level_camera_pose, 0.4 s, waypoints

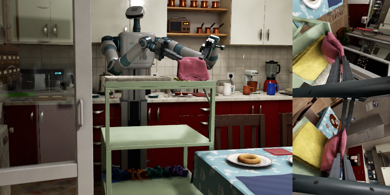R 206 4 2022, 82 40 -40, 12 -81 -58, 7. L 339 4 2049, -45 47 -76, 12 -81 -57, 8. Base. Camera 1301, 0 12 99, 100 -1 0
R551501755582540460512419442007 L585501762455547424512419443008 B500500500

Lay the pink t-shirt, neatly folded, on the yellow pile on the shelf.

R548517770584527453508408461000 L582517777457532416507408461006
